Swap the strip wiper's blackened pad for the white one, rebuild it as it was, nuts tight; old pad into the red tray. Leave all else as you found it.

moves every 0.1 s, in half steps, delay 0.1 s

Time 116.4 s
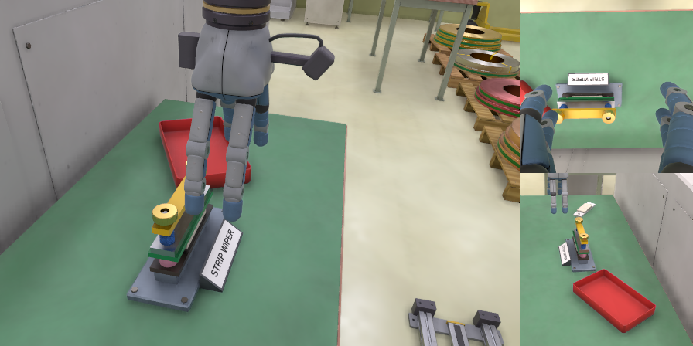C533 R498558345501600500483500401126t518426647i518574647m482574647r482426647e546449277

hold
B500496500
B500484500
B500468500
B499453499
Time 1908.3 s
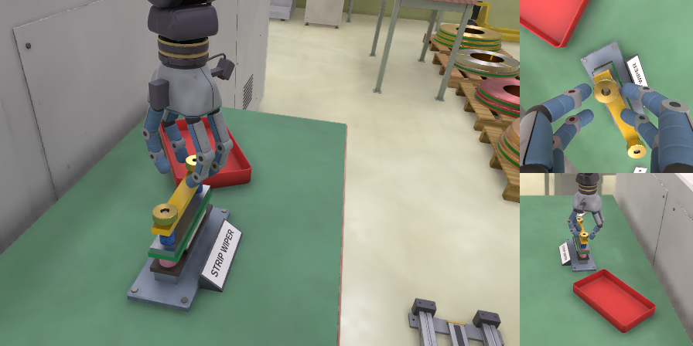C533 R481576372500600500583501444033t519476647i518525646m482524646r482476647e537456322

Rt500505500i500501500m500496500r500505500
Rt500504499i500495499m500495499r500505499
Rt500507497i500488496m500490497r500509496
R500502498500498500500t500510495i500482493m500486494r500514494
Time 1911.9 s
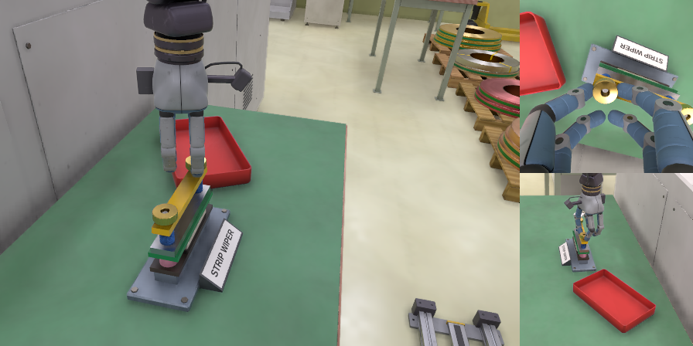C533 R479576375500600500528500404024t519479647i518520646m482509643r482491643e536457323

R501500494500460500500i501489496r500499500
R502498498i501489496m500501500
Ri501489497
Ri501489497
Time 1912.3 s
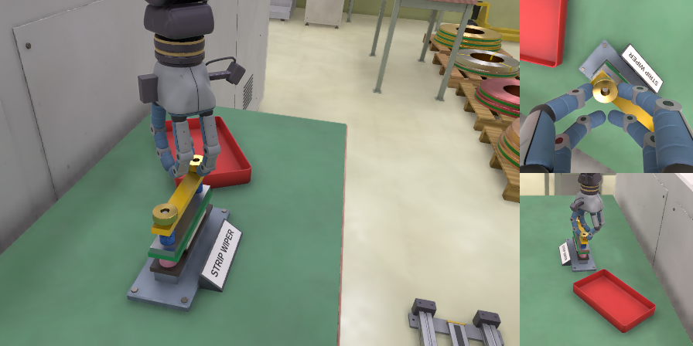C533 R480576373500600500558500418024t519479647i518519646m482510643r482491643e536457322

Rt500507498i501492498m500499500r500501500
R500500500500504500500t500502499i500497499m500499500r500501500
R498500502500512500500t500499500i500500499m500499500r500499500
R498500504500528500500i500501500m500501500
R497500506500546500500t500499500m500502500r500498500
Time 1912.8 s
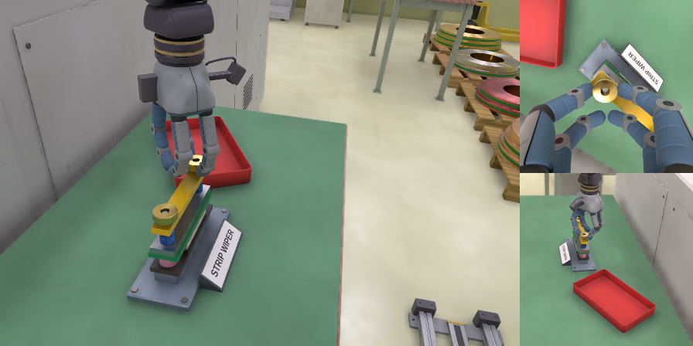C533 R479576373500600500555500416026t519478647i518520646m482509643r482491643e536457322

R497500510500572500500t500499500i500501500m500503500r500498500
R498500514498594500500t500497499i500503499m500504500r500496500
R500500516498606500500t500494500i500507500m500511502r500489502
R502500516498608500500m500514503r500486503
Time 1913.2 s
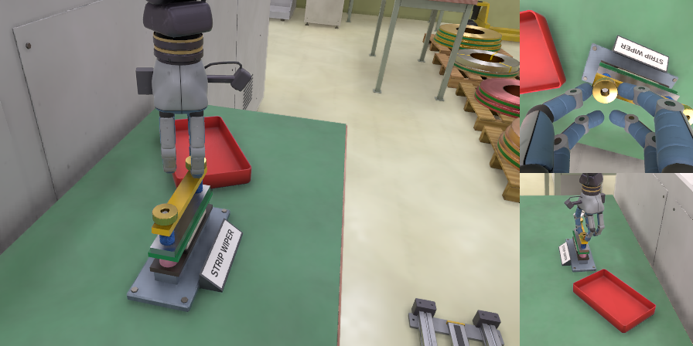C533 R479576376500600500501500400031t519475647i518523646m482512643r482488643e535458324

R506500515500608500500t500497500m500513503r500487503
R508500515500608498500m500509502
R510502513498610498500r500495501
R513502511498610500500
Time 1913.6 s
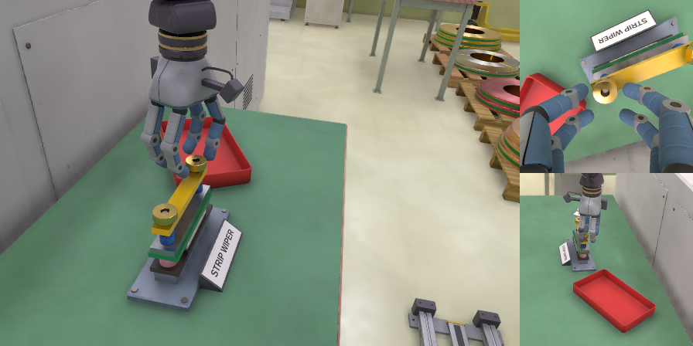C533 R480576379500600500432500426041t519471647i518528646m482526646r482474646e536458325

R515500508500610500500
R515498504500608500500m500501500
R516500502500608500500
R518500498498610500500
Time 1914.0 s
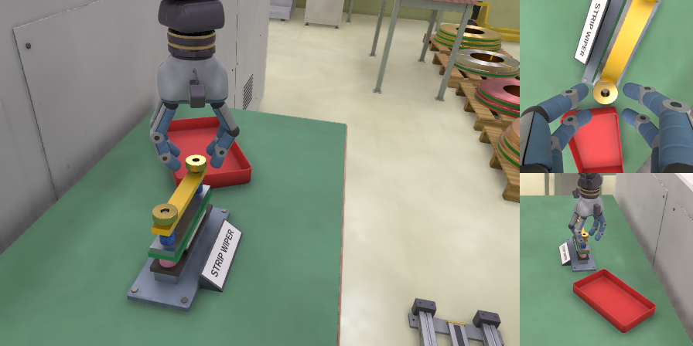C533 R483576380500600500400500494041t519471647i518528646m482527647r482472647e537458326

R516500496498610500500
R515500492500608500500
R513500490500608500500
R511500487498610500500
